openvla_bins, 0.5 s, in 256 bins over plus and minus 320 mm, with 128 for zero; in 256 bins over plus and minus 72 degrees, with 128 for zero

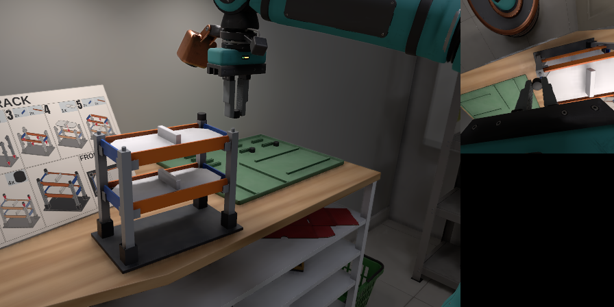R 10 -87 803, -4 94 33, -79 17 -59, 19. Camera 446, 4 -94 -33

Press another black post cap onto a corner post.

128 129 128 128 128 128 0
